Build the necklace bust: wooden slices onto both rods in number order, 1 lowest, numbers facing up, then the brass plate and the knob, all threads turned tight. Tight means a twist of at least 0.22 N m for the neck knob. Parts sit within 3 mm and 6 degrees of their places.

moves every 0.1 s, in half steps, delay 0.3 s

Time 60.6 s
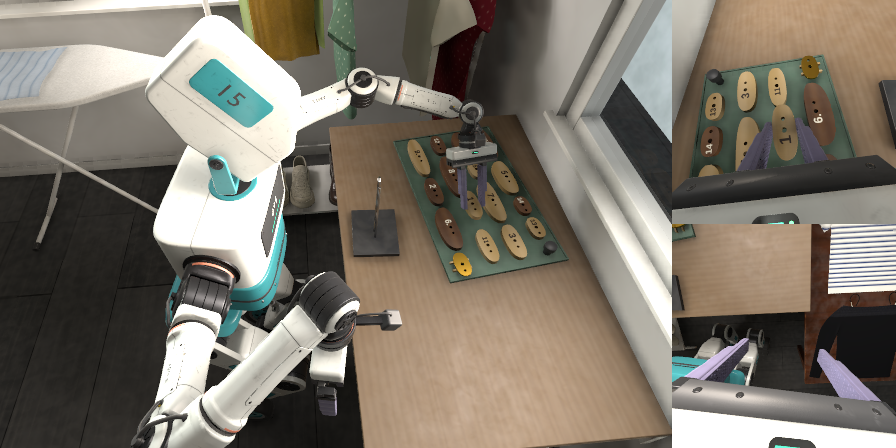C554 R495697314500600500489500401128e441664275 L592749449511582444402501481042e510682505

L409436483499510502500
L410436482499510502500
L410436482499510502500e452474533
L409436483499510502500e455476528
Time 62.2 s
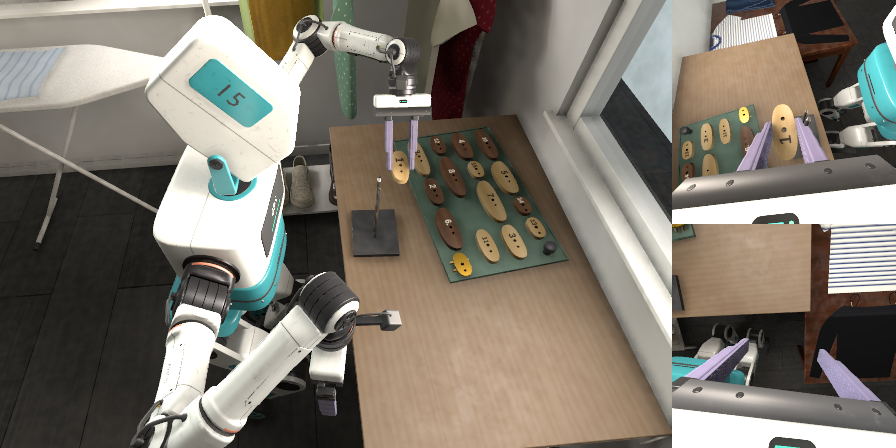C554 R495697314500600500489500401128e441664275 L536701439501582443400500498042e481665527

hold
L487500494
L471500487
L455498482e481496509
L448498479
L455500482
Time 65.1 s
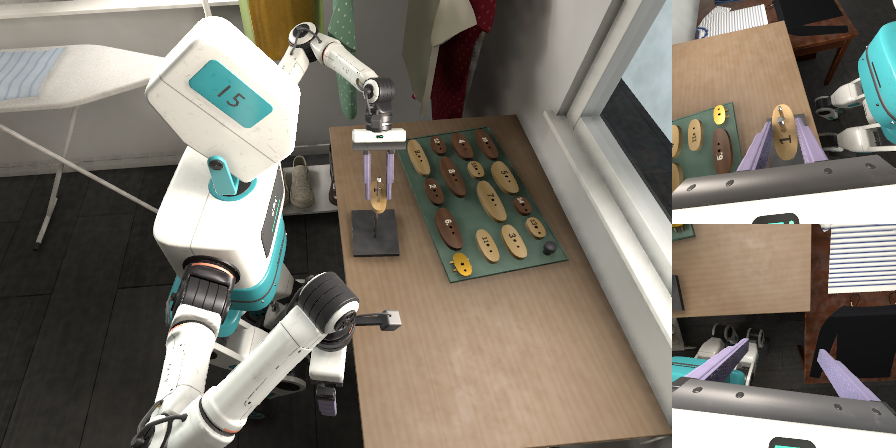C554 R495697314500600500489500401128e441664275 L523732434501582443400500499042e478675533

L500586500
L502570501
L502552501
L500534500
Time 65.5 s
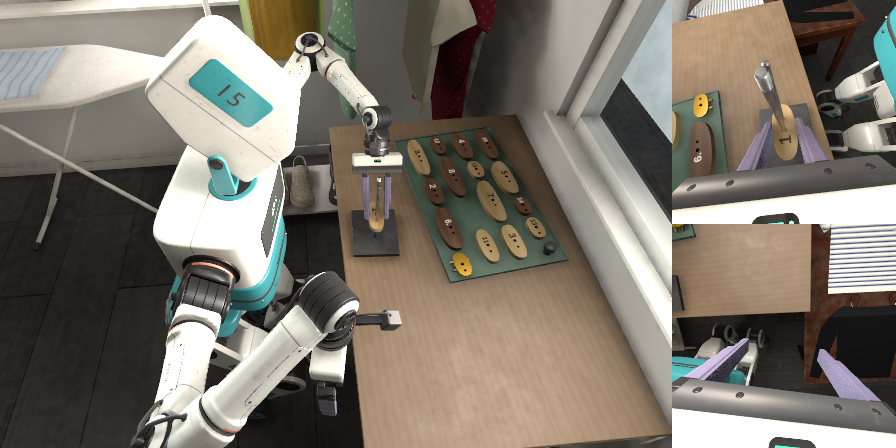C554 R495697314500600500489500401128e441664275 L523752434500582443400500499042e480683533

L499522502500500500513
L499510502
hold
hold
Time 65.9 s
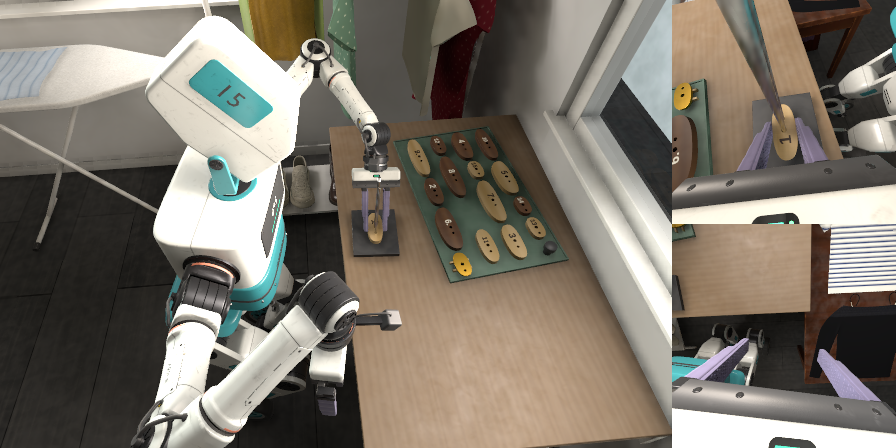C554 R495697314500600500489500401128e441664275 L523760434501582443400500499042e482685533

L500500500
hold
hold
hold
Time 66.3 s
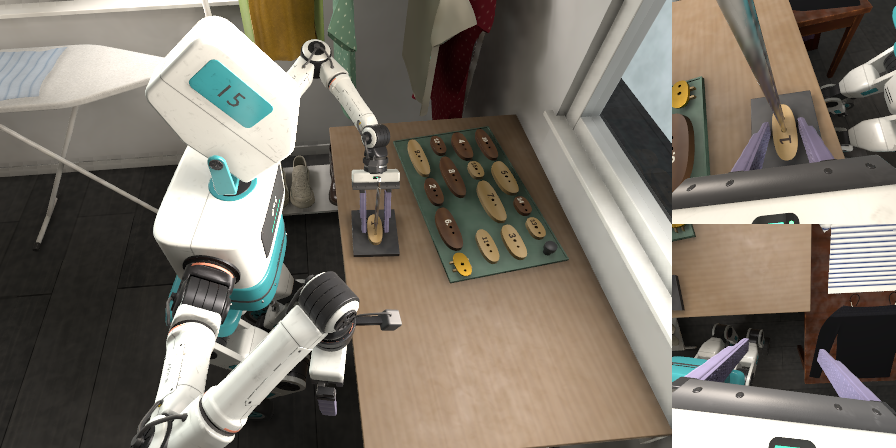C554 R495697314500600500489500401128e441664275 L523761434501582443400500499055e482685533

L500486509
L501470522
L500454544
L504448559
L530456566500496500500
L558468565500492500500
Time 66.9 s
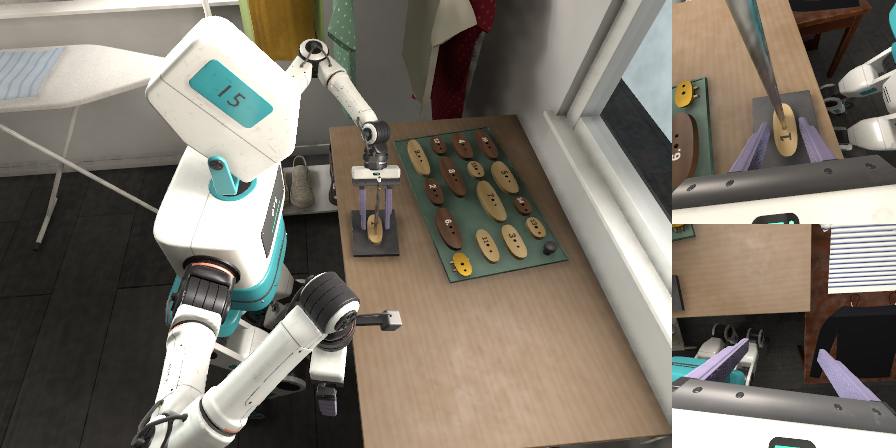C554 R495697314500600500489500401128e441664275 L523756438501582443400500499055e476686536

L581484558500490500500
L592496550500490500500
L598500546502490501500
L599500544502488501500
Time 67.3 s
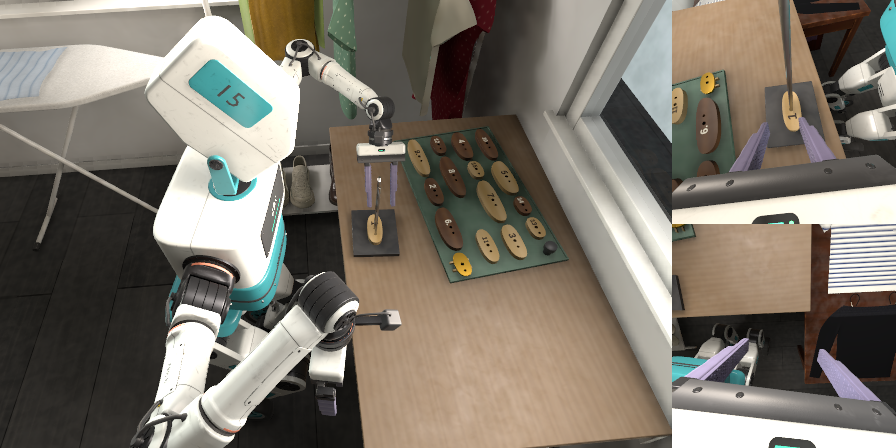C554 R495697314500600500489500401128e441664275 L532748452503582442400500494055e472688537

L599504544501488498500e547482473
L594510544501488498500
L582522541501490498500
L565540536501492498500
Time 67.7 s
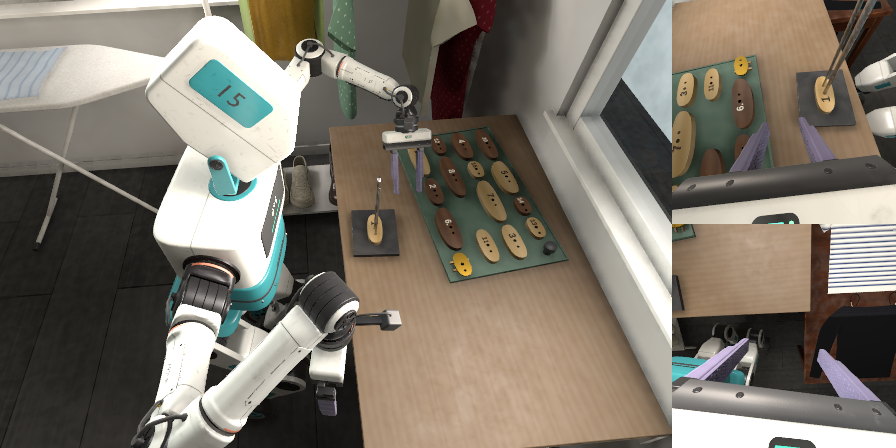C554 R495697314500600500489500401128e441664275 L553747461507582443401499487055e482685532

L544542524
L524534515
L510518507
L504506502
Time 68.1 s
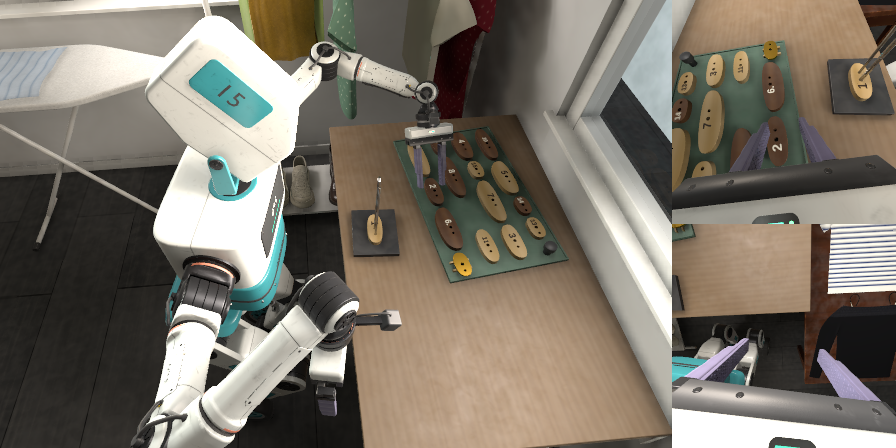C554 R495697314500600500489500401128e441664275 L569753470511582443402500481055e491686527

hold
hold
hold
L502510501
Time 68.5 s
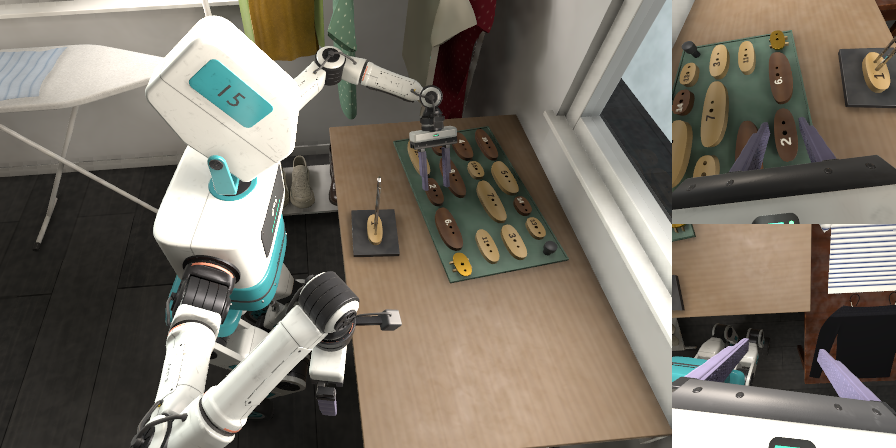C554 R495697314500600500489500401128e441664275 L571757471512582444402500480055e492687526

L502520501
L500524500
L500520500
L500518500
L500516500500498500500
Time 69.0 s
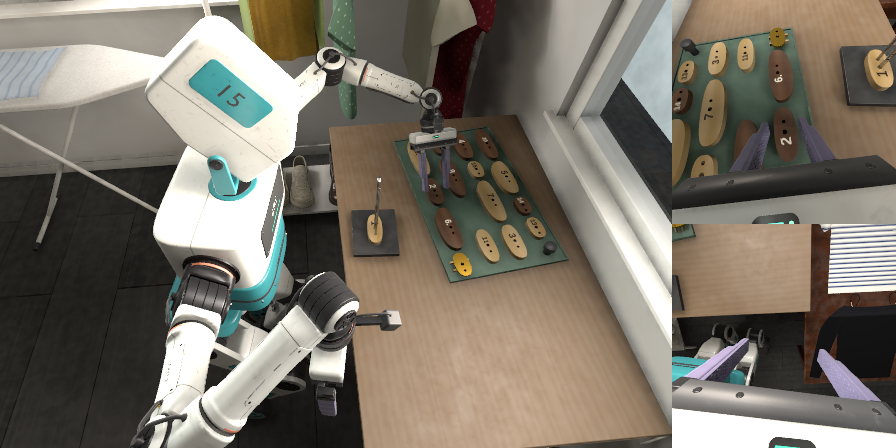C554 R495697314500600500489500401128e441664275 L572760471512582444402500480055e492688526

L500510500
hold
hold
L500500500500500500476
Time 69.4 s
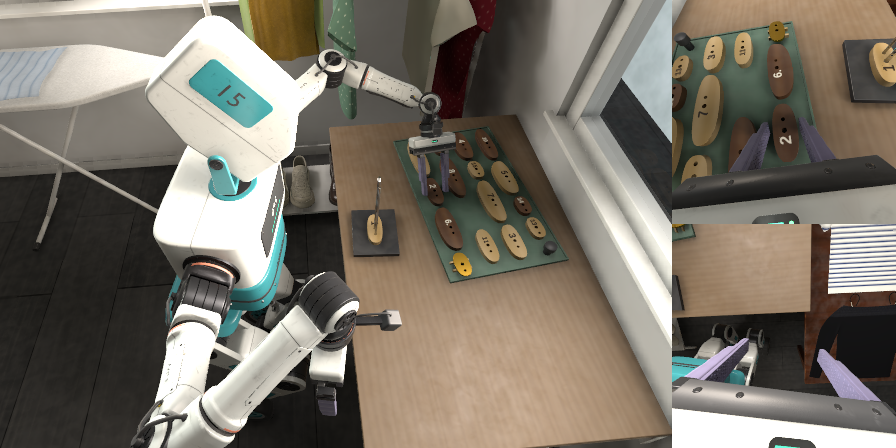C554 R495697314500600500489500401128e441664275 L572763471512582444402500479055e493689526

hold
hold
hold
hold
hold
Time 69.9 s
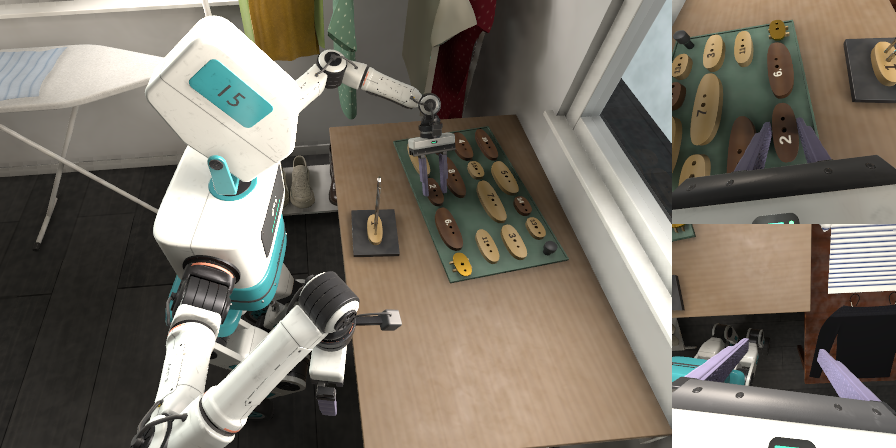C554 R495697314500600500489500401128e441664275 L572763471512582444402500479044e493689526

L500492500
L500476500
L496454498
L492434494500502500500
L479424484502504501500e483470508
L462422468500506500500e477470512
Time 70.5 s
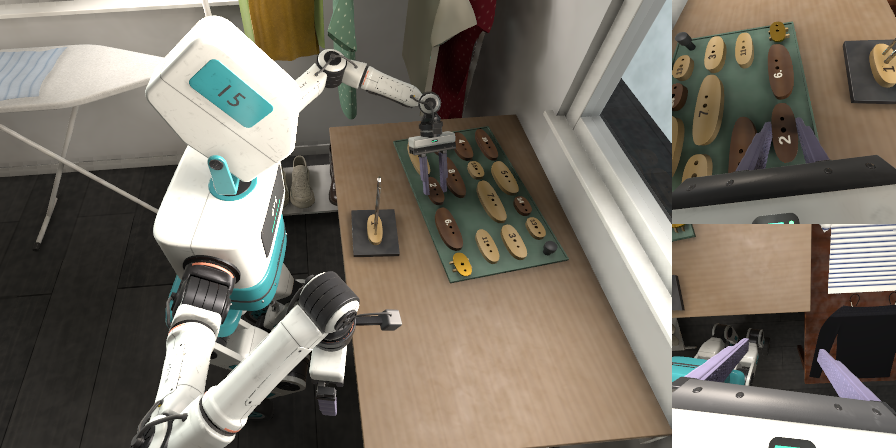C554 R495697314500600500489500401128e441664275 L571758471512582444402500479044e492688527

L450424460499508502500e475474513
L443428457499510502500e478478510
L443430455499512502500
L442430454499510502500
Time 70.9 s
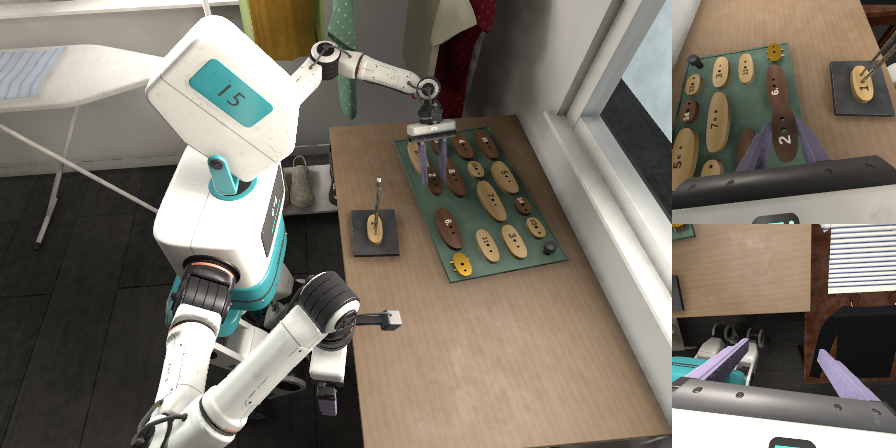C554 R495697314500600500489500401128e441664275 L564742465510582444401500483044e487682529

L443430455499510502500
L443430455500510500500
L444430453500510500500
L447428452499510502500e495474496
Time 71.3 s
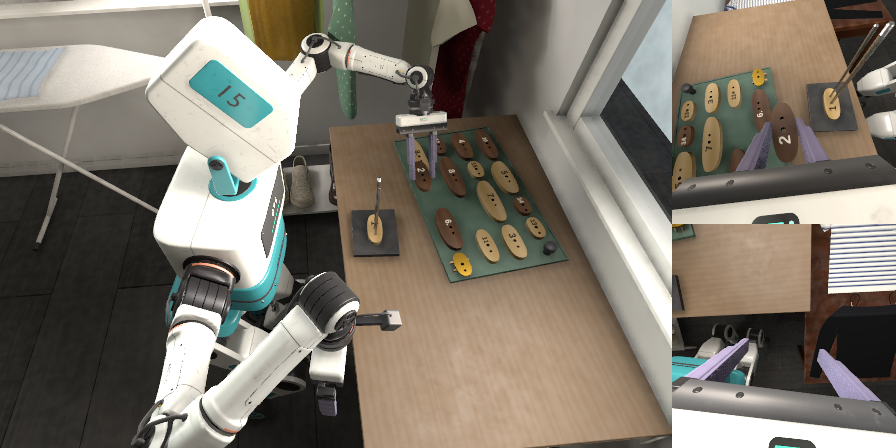C554 R495697314500600500489500401128e441664275 L553728457506582443401500489044e483678531

L453428453497508501500e500468489
L464434458e501468487
L474446464500504500500
L483460475
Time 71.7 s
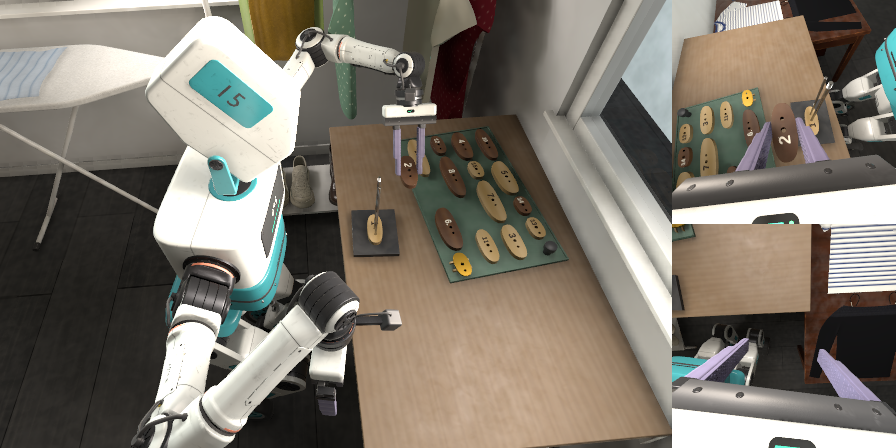C554 R495697314500600500489500401128e441664275 L540711445502582443400500497044e482672530

L494476484
L499490493
hold
hold
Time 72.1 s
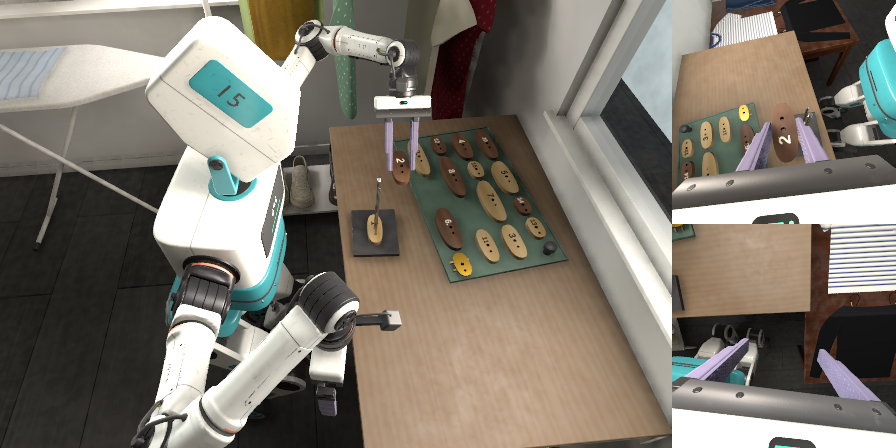C554 R495697314500600500489500401128e441664275 L536702440501582443400500498044e483668527

hold
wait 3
L483500494
L466498487
L452496481
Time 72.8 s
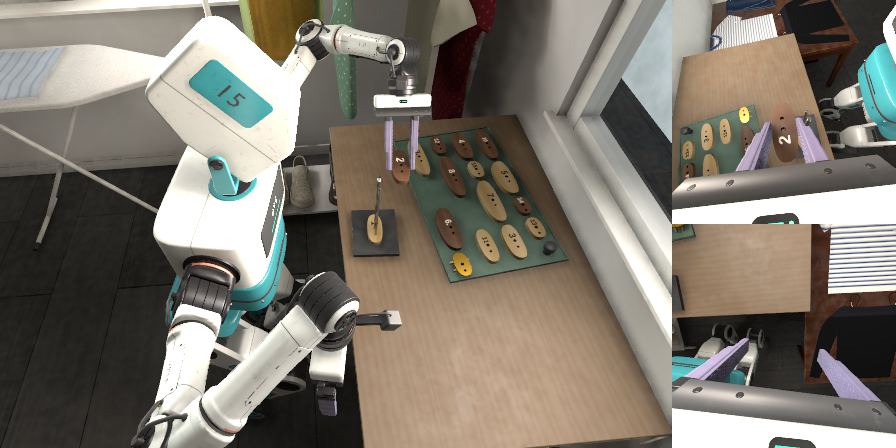C554 R495697314500600500489500401128e441664275 L536702439501582443400500498044e483668527

L446496478
L457502483499500502500
L472508490
L486512496
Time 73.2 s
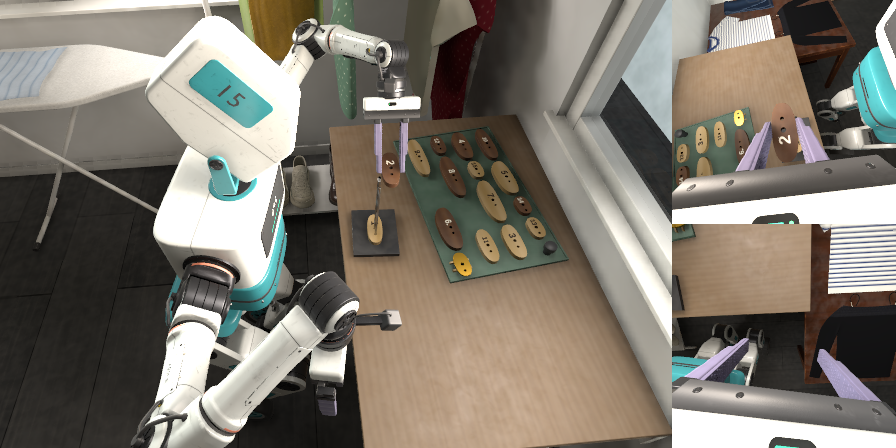C554 R495697314500600500489500401128e441664275 L527701435502582443400501498044e480668529

L496516498
L500520500
L500524500
L500528500e493504506
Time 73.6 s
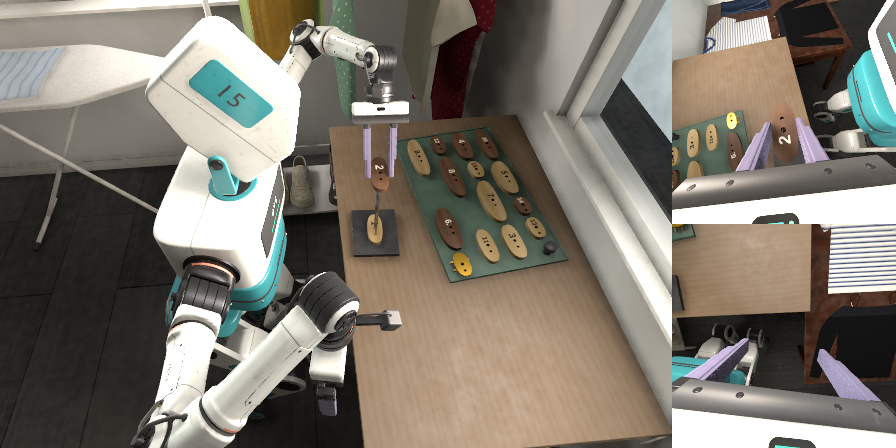C554 R495697314500600500489500401128e441664275 L523704434501582443400500498044e479670530

L500536500
L500552500
L502570501
L500584500
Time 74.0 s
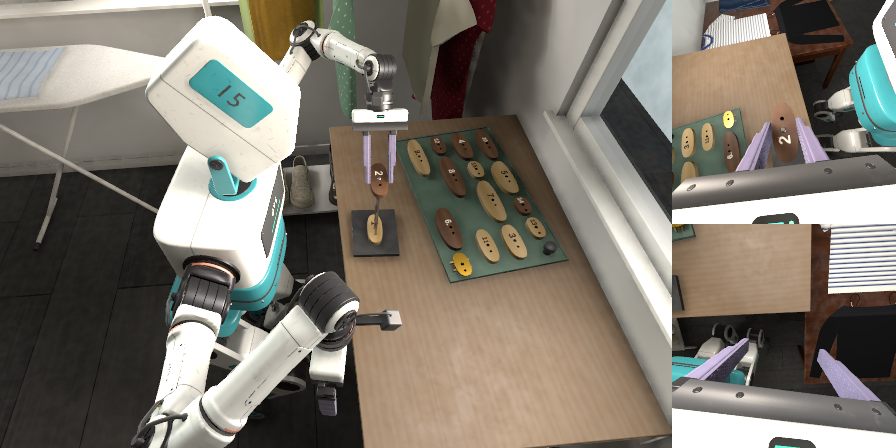C554 R495697314500600500489500401128e441664275 L523710434501582443400500498044e478671531

L499594502
L499596502e499526508
L500596500e502522505
L500594500e505520502
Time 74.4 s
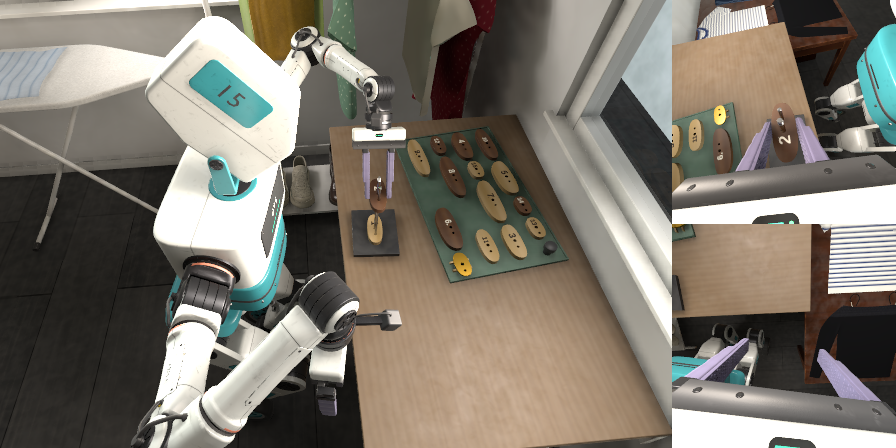C554 R495697314500600500489500401128e441664275 L523728434501582443400500498044e478678533

L500588500
L500570500
L500552500
L501536503
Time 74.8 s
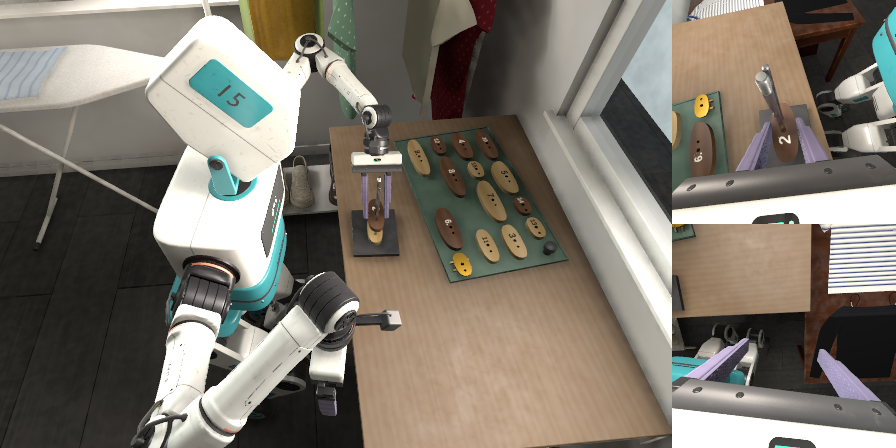C554 R495697314500600500489500401128e441664275 L523748434500582442400499498044e479682533

L501522503500498500513
L500510500
hold
L500500500
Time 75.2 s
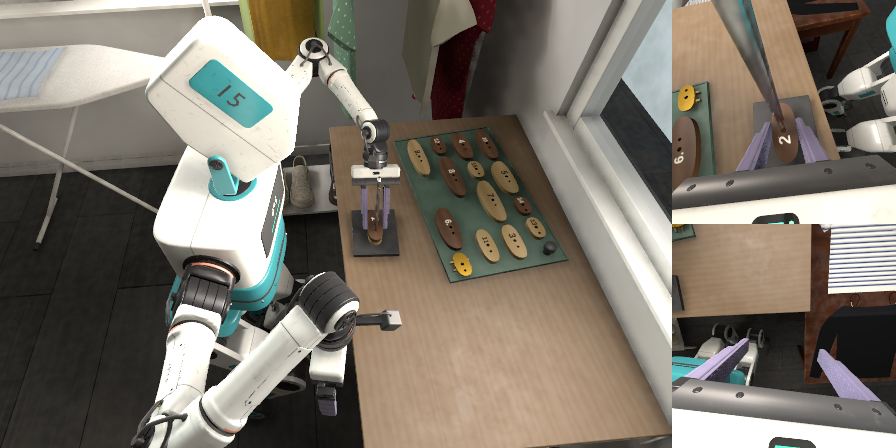C554 R495697314500600500489500401128e441664275 L523757434501582443400500498044e481685533

hold
hold
hold
hold
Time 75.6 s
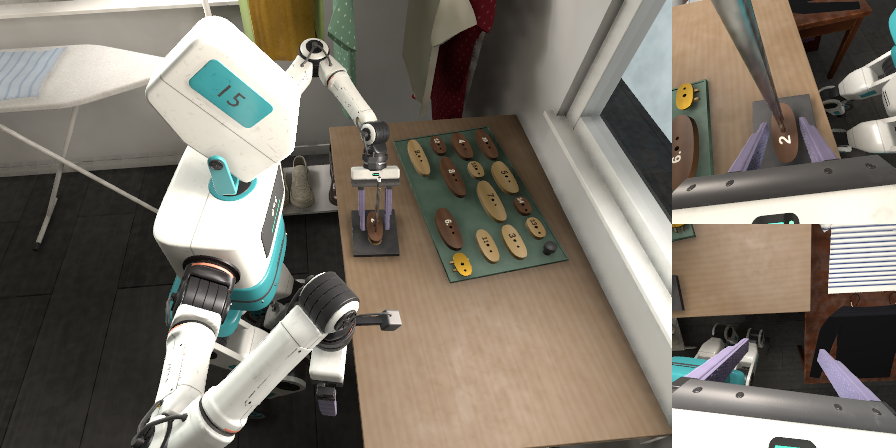C554 R495697314500600500489500401128e441664275 L523757434501582443400500498057e481685533

L500486511
L500470524
L501462547
L507462567
L523472580500494500500
L545482586502486501500
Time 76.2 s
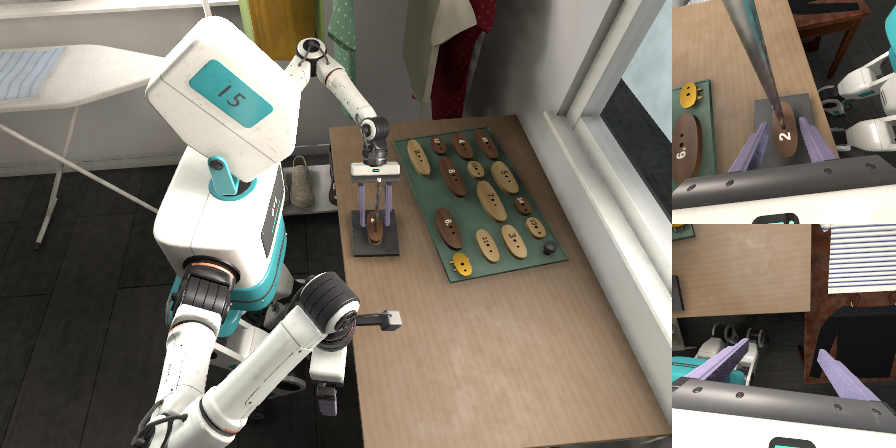C554 R495697314500600500489500401128e441664275 L523752440501582443400500497057e475686536

L560494586502480501500
L570500584502478501500
L573502581502476501500
L573502581503476499500
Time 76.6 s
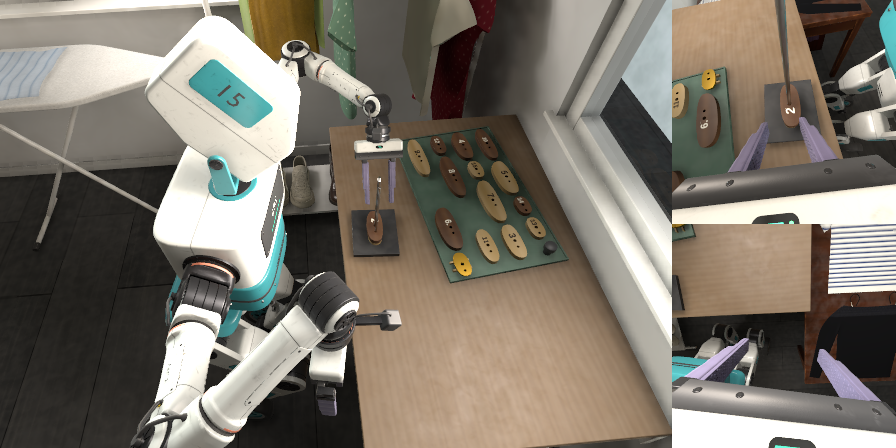C554 R495697314500600500489500401128e441664275 L530747455505582443400500490057e466690540

L573502581503478499500e511488494
L572502578503478499500
L567500571503478499500
L556502562502482501500
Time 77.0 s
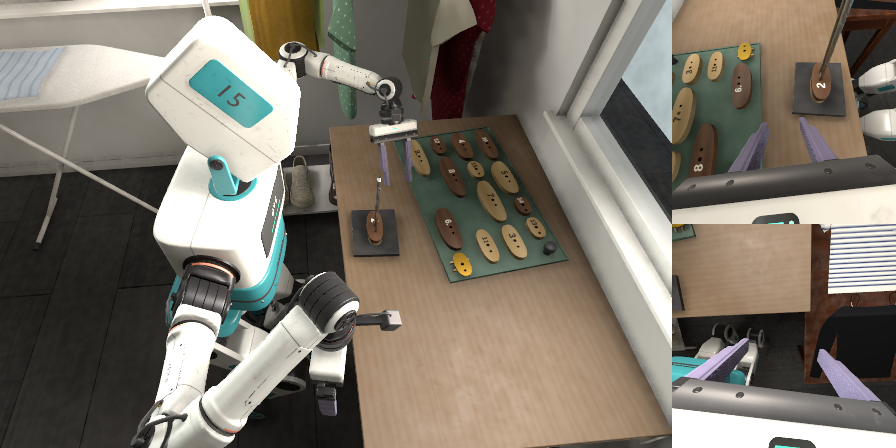C554 R495697314500600500489500401128e441664275 L547748475516582445404499472057e467690540

L541500547503486499500
L526500529503492499500
L513500515
L505500504500498500500
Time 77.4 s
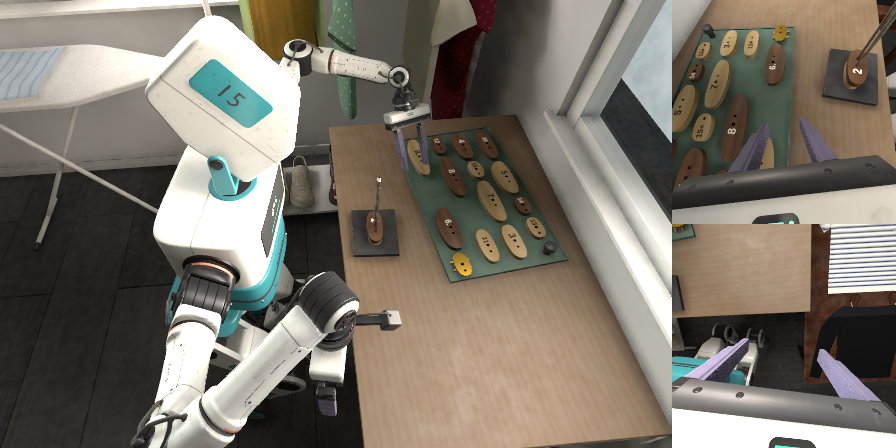C554 R495697314500600500489500401128e441664275 L559748489523583449409500459057e471688538

hold
hold
hold
B500500493
